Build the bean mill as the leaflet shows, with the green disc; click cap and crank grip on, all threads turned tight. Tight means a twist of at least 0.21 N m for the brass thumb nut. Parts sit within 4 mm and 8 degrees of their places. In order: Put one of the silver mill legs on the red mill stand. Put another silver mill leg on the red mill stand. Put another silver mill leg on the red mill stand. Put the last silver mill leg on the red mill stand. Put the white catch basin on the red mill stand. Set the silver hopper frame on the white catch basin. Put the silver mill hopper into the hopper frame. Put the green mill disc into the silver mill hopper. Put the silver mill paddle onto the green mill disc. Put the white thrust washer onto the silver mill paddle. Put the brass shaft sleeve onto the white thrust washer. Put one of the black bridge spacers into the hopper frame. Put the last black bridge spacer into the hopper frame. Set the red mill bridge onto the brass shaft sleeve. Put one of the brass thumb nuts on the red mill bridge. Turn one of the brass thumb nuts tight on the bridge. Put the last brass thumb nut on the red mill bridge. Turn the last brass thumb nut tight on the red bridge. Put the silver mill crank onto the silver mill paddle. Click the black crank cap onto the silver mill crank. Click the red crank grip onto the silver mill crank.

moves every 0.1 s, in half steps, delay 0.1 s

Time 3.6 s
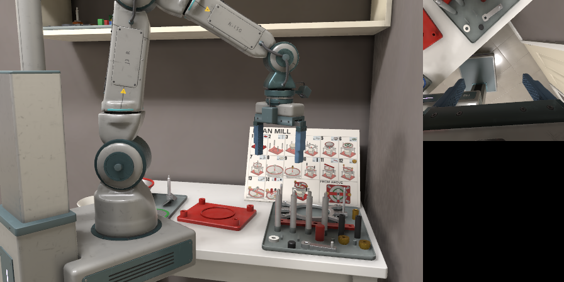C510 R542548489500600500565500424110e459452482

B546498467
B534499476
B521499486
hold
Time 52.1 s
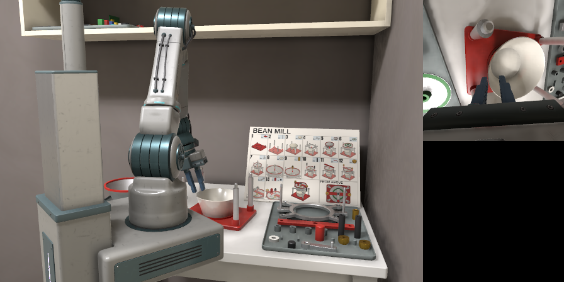C510 R490596583530595492591469473021e474465541

R610494468507532508500
R614502468507534508500
R613502470507534508500
R612504473509532509500
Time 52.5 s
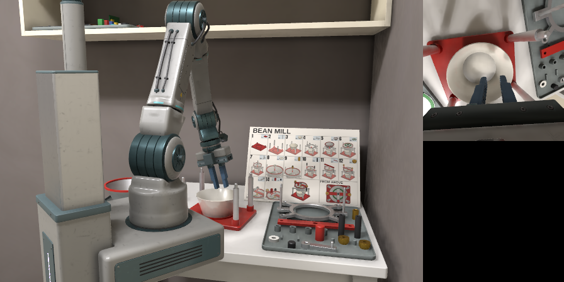C510 R511593577523597491585476453024e483463535

R614506477509532509504
R613510479507534508500
R614512481507534508503
R613514483507532508500
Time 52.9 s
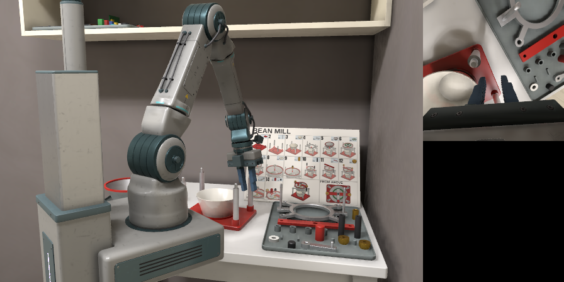C510 R533594572515599492573484434028e496465532

R616516482509532509500
R615518484509534509500
R614522486507534508503
R613522488507532508500
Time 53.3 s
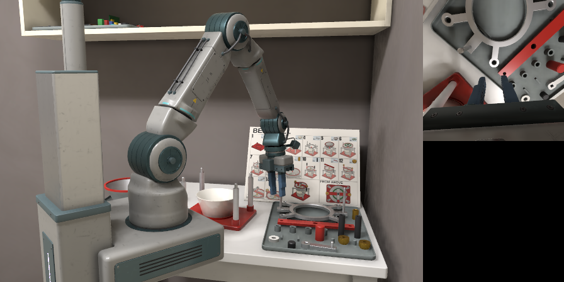C510 R556597568506600495557492418029e512472530

R612528489508528506500
R612534489506524506500
R599540494504518505500
R580538499504510502500
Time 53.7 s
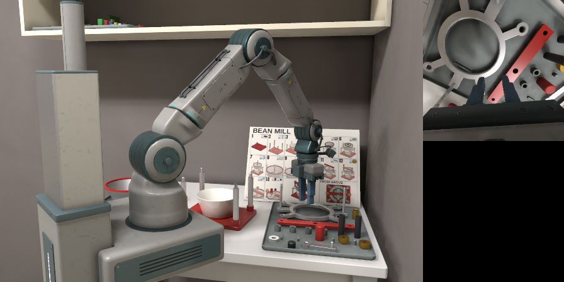C510 R579603566500600498539498408032e527483529

R552528500503504499500
R522514501
hold
hold
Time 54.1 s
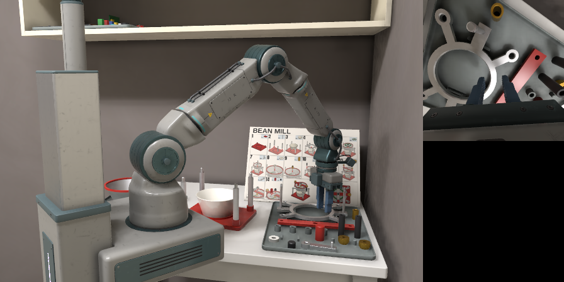C510 R591609565499600500535500406032e535492529

R500498500
hold
hold
R500520500
R500538500
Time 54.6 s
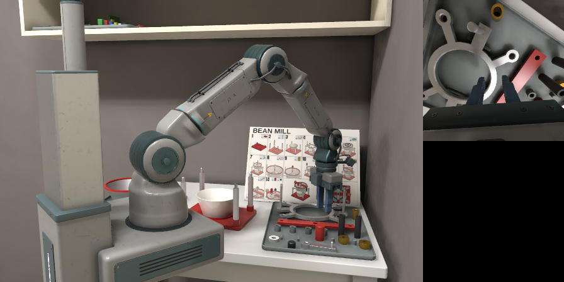C510 R590609566500600500535500406032e535492529

R500548500
R502538501
R500524500
hold
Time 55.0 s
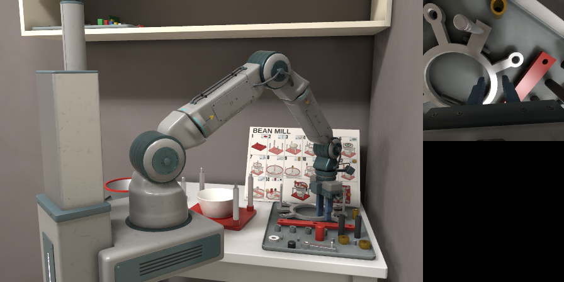C510 R590616566499600500535500406032e538496531

hold
hold
R500500500500500500468
hold
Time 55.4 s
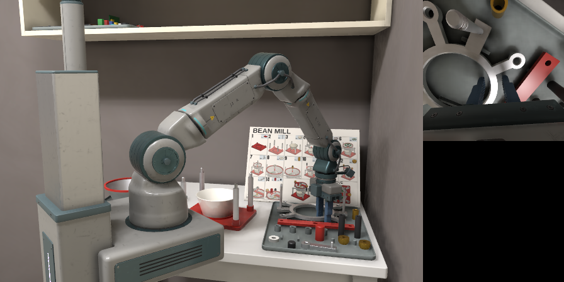C510 R591618566500600500535500406032e538497531

hold
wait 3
R498476499
R495450502500502500500
R476420507500504500500
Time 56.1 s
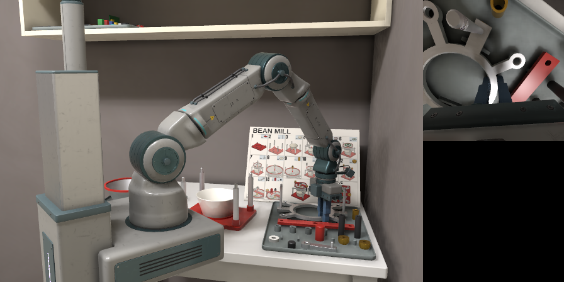C510 R590617565499600499535500406014e537496531

R452406513502506501500
R438402519502506501500e441426482
R428404521502506501500
R424412516502508501500
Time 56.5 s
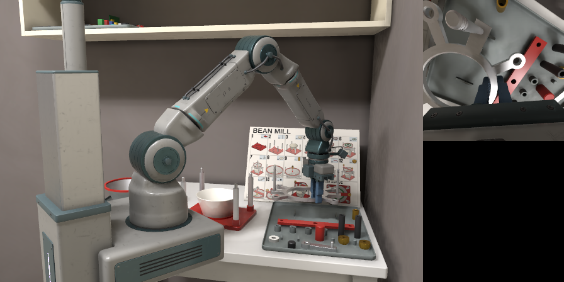C510 R583600568500600500532500405014e528484529

R417416510502508501500
R409426501501508503500
R404436494501508503500
R396450488502508501500
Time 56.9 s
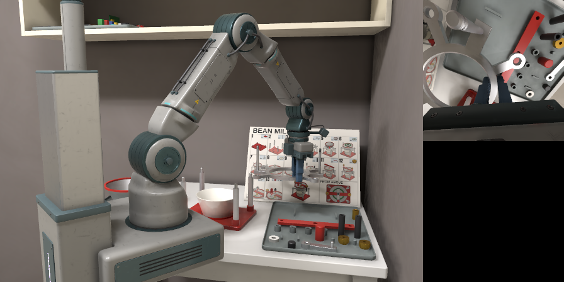C510 R567584570500600500527500404014e513471525

R391460483502508501500
R387476483502508501500
R387486487501508503500
R386500489501508503500
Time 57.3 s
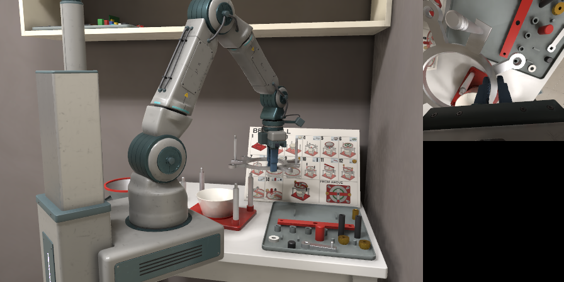C510 R545576567500600500521500402014e497461519

R385508491502506501500
R384514488502506501500
R389514486
R406512486
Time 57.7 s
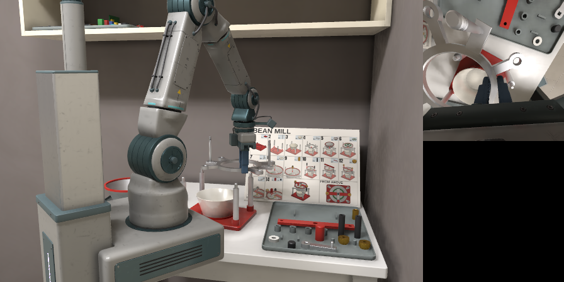C510 R522577565500600500516500401014e485456514

R429510489
R459506492
hold
R500498500502502501500
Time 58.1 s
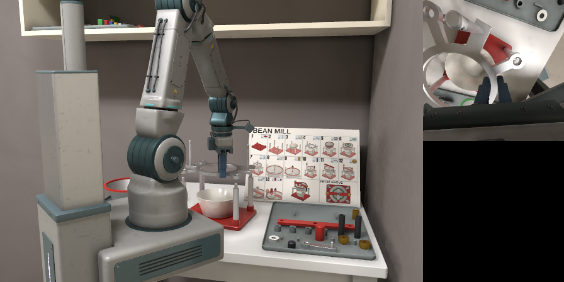C510 R507579563500600500516500401014e479454512

hold
hold
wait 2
R500500500
R500506500
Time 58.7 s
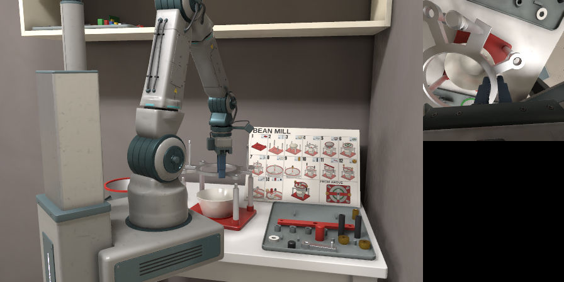C510 R507579563499600500515500401014e479454512

R500510500
R500510500
R500510500503498499500
R500510500
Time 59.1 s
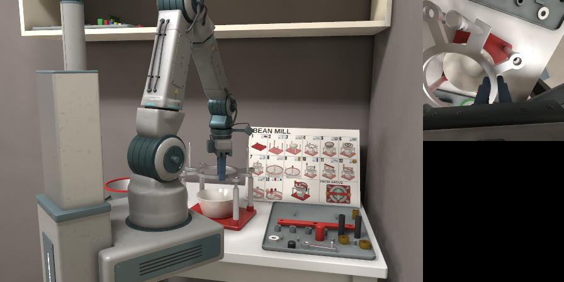C510 R507582563499600500515500401014e481455513

R500510500
R500510500502500501500
R500510500
R500510500
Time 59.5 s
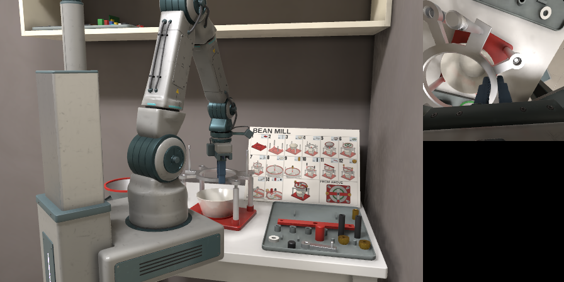C510 R507584563500600501516501401014e482455515

R500510500
R500510500
R500510500
R500508500
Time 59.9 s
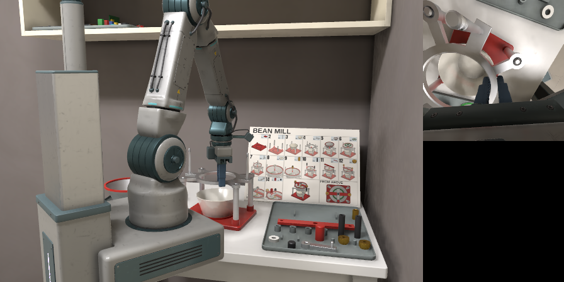C510 R507587563499600501516501401014e483456516

R500506500
R500498500
hold
hold
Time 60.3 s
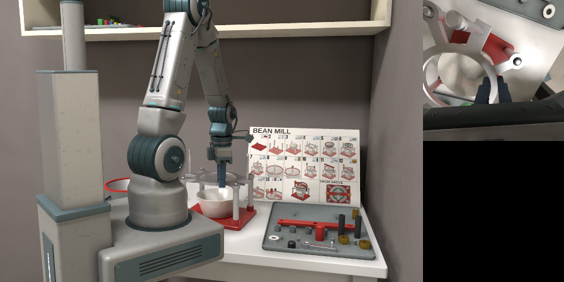C510 R507587563499600501516501401014e484456517

hold
hold
hold
R500500500500500500512
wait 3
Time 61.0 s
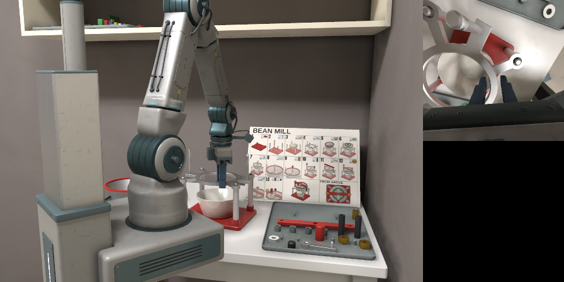C510 R507587563499600501516501401026e484456517

R500490500
R498468499
R481452506504496502500
R442458519512486507500
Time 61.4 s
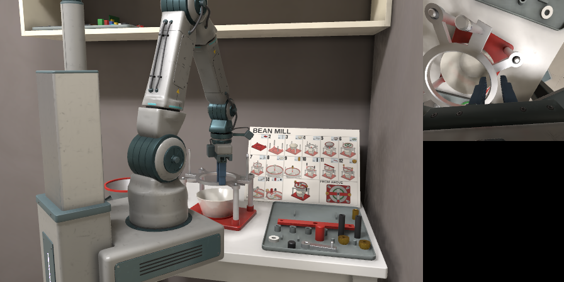C510 R507583563499600501516501401026e482456515

R403472534521476511503
R384484540525470513500
R378486542526468516500
R378488542527468517500
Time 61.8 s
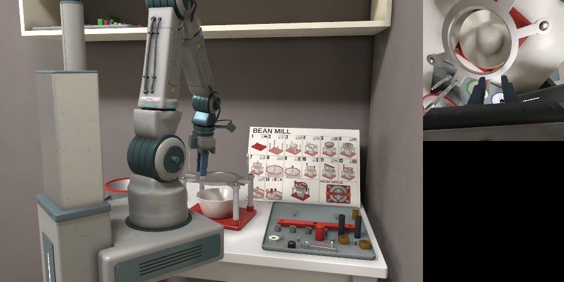C510 R488578570491599514531516406029e474453508

R383494549527468517503
R395512562528468515500
R407532573527468517500
R419546572527470517500
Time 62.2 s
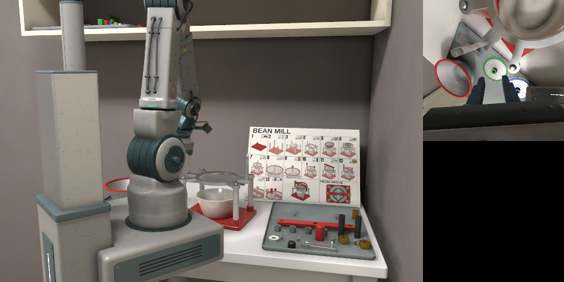C510 R466578581477593529547536420032e472453509

R426552563524474515503
R442546546519480510500
R455536533514484508500
R466524525512488507500
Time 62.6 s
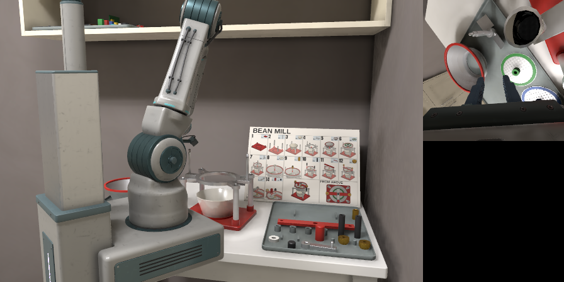C510 R453588592464586536556551435035e492462527

R467520528511488508500e647610544
R465522531511490508500e599600548
R459532530509492505500e563594561
R460536529507494504500e547592561
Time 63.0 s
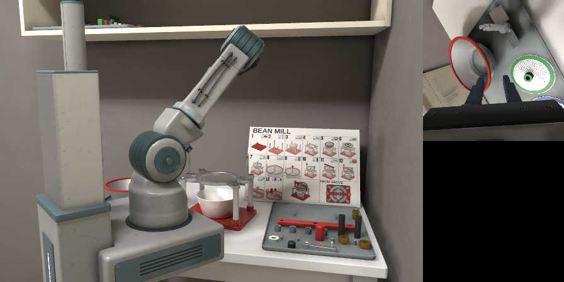C510 R446593597457581539558558443035e520481536

R474526518e526560541
Re508524515
hold
R500498500
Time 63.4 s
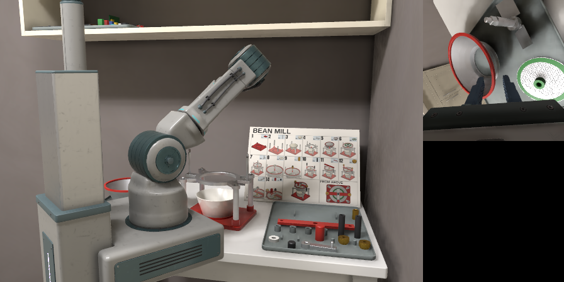C510 R441597600455580540559560446035e526493545

hold
R500500500
hold
R495512504
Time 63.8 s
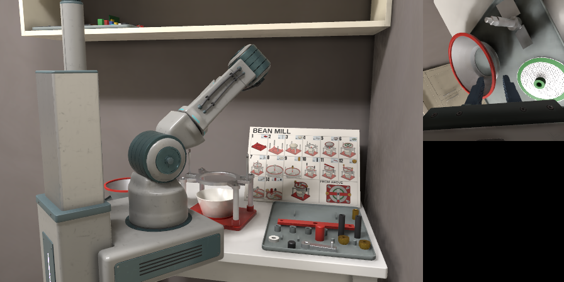C510 R441597601455580540559560446035e526493544

R485526515500502500500
R480538521
R480538521e507560542
R485528515e505544530
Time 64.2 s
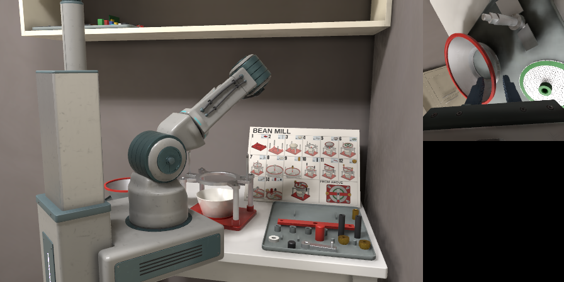C510 R438602604456580541558560445035e527500549

Re501522514
hold
hold
hold
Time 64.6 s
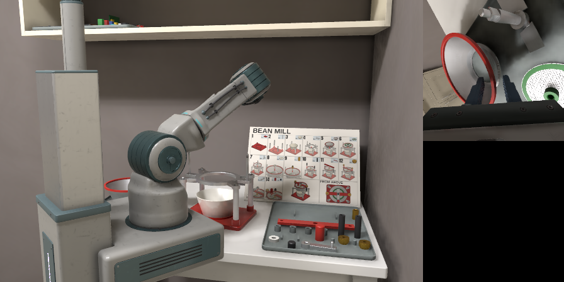C510 R437605605456580541558560445035e527505553

R500500500500500500465
hold
hold
hold
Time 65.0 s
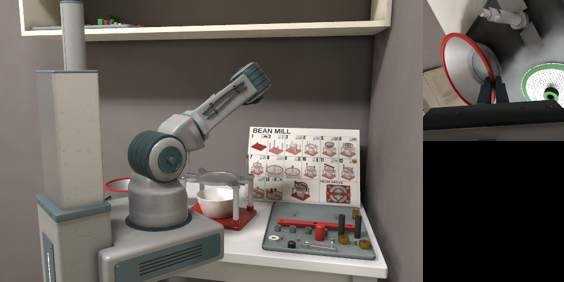C510 R437605605456580541558560445007e527505553

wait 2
R500476500
R503448499
R508414498e453384443
R517400493e434364420
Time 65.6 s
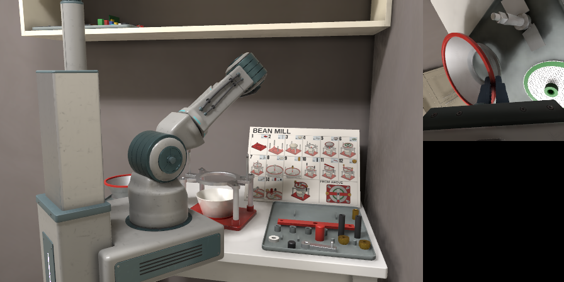C510 R437599605456580540559559445007e524498551

R523412494e414368418
R523438494e378382431
R522452496502502501500e368402441
R522452496e386426442
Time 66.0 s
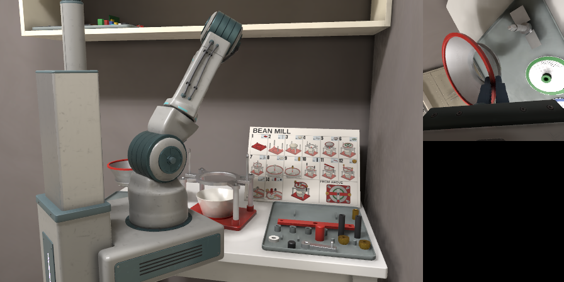C510 R442584603456580540558560445007e506472537

R531442494
R553430490
R568416484
R578414476
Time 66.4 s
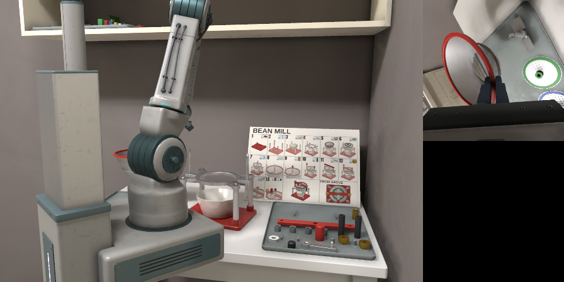C510 R449572601456580540558560445007e485459523

R582418473
R586424471
R586428466502502501500
R590434462
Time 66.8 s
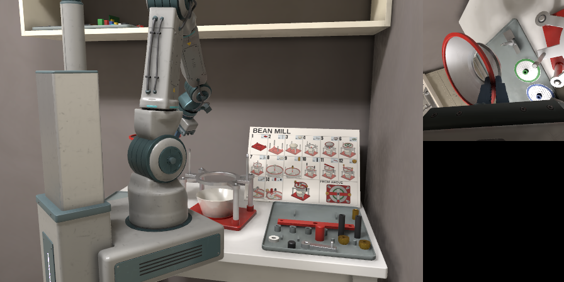C510 R466556595456580540558559445007e474453507

R592440458
R596448456
R599458455502502501500
R602470452
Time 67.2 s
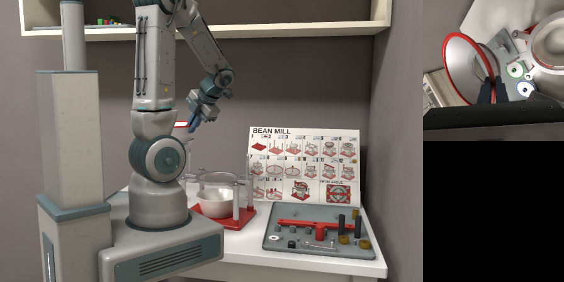C510 R484545586456580540558559444007e468452500

R604484449
R605500447
R601520447
R591548453
